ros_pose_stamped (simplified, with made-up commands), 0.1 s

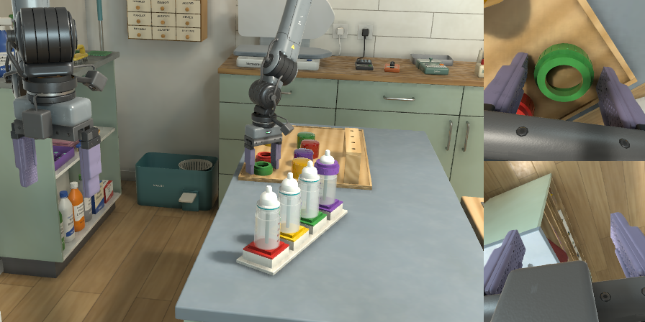R 369 -436 282, 0 0 -100, -94 -35 0, 94. L 152 354 25, 0 0 -100, -33 -94 0, 74. Base. Camera 1056 -884 605, -58 74 -35, 78 63 2
right_pose: {position: {x: 0.3692, y: -0.4362, z: 0.2816}, orientation: {x: 0.820, y: -0.572, z: -0.002, w: 0.001}}
right_gripper: {position: 0.0940}
left_pose: {position: {x: 0.1519, y: 0.3542, z: 0.0255}, orientation: {x: -0.986, y: 0.166, z: 0.001, w: 0.002}}
left_gripper: {position: 0.0735}
base: {forward: 0.0000, left: 0.0000, turn_left: 0.000}

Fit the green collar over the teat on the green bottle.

right_pose: {position: {x: 0.3692, y: -0.4362, z: 0.2818}, orientation: {x: 0.820, y: -0.572, z: -0.002, w: 0.001}}
left_pose: {position: {x: 0.1518, y: 0.3543, z: 0.0257}, orientation: {x: -0.986, y: 0.166, z: 0.001, w: 0.001}}
left_gripper: {position: 0.0455}
base: {forward: 0.0000, left: 0.0002, turn_left: 0.000}
